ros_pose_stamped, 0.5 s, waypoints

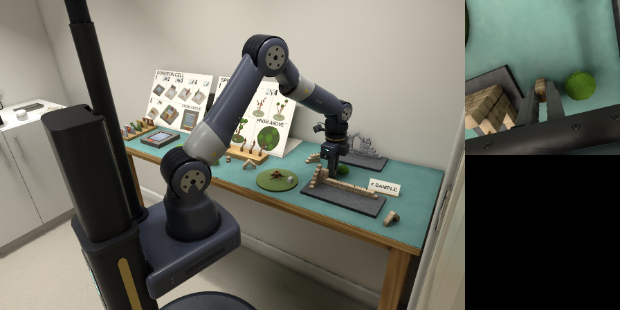R 570 -107 28, 0 0 -100, 99 15 0, 13. Base. Camera -256 -647 598, 53 72 -46, 78 -62 -7
pose: {position: {x: 0.5703, y: -0.1065, z: 0.0285}, orientation: {x: 0.652, y: 0.758, z: -0.001, w: 0.001}}
gripper: {position: 0.0128}
base: {forward: 0.0000, left: 0.0000, turn_left: 0.000}

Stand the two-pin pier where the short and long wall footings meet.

pose: {position: {x: 0.5543, y: -0.1264, z: 0.0921}, orientation: {x: 0.643, y: 0.766, z: -0.001, w: 0.001}}
gripper: {position: 0.0000}
